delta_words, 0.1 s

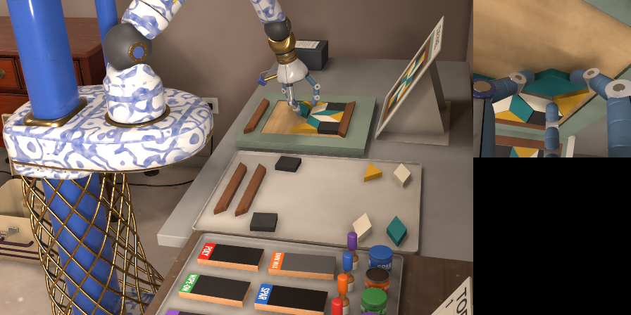R 143 752 1738, 25 97 3, 38 -13 92, 50, tips 0 -32 147, 28 17 147, -29 17 147. Base. Camera 1594, -3 46 88, 100 7 0

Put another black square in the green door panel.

R right 8 away 1 tipaway 0 close 1t500500500i501500500m500500500 B500500500
